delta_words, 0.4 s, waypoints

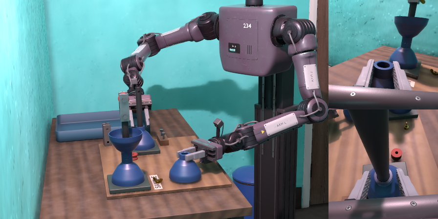R -113 571 1914, 13 69 -71, -98 0 -17, 48. L 46 591 1609, -80 -1 -60, -60 0 80, 33. Base. Camera 683, -1 26 97, 100 3 0

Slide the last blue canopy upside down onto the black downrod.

R left 56 up 14 away 108 tipnear 2 ccw 3 tipright 1 L left 29 up 77 away 54 tipaway 22 cw 7 tipleft 14 close 10 B500500500
